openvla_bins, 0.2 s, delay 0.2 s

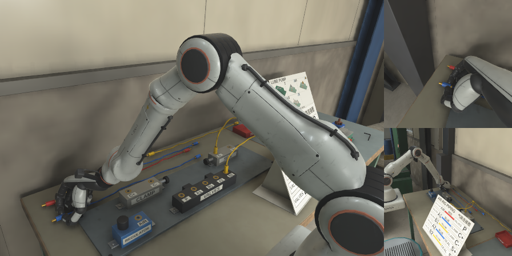R -402 286 846, -40 91 1, -71 -32 63, 0, tips 26 52 150, 26 82 152, 9 62 97, -14 57 88, -30 57 78. Base. Camera 627, 5 -91 -42

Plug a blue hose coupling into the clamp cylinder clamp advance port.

128 128 128 128 128 128 0 128 130 127 128 125 126 128 128 126 128 128 126 128 128 127 128 128 128
